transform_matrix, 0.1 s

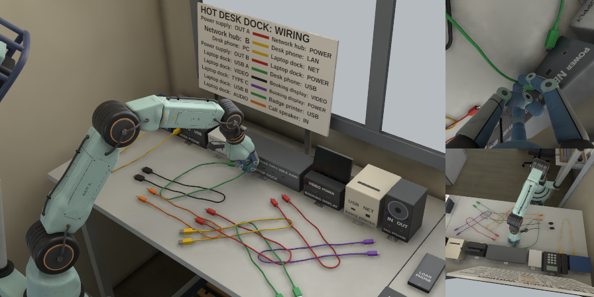R 610 -161 42, 28 -1 -96, 96 -1 28, 15, tips 0 28 102, 9 0 145, -9 1 146. Base. Camera -504 -1129 1179, 59 56 -58, 65 -75 -7
matrix: 0.014 0.961 0.277 0.610 1.000 -0.013 -0.007 -0.161 -0.003 0.277 -0.961 0.042; gripper: 0.015; thumb: 0.000 0.028 0.102; index: 0.009 0.000 0.145; middle: -0.009 0.001 0.146
base: 0.000 0.000 0.000

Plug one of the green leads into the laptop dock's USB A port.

matrix: 0.014 0.960 0.281 0.619 1.000 -0.013 -0.007 -0.161 -0.003 0.281 -0.960 0.042; gripper: 0.025; index: 0.006 0.018 0.148; middle: -0.007 0.016 0.149
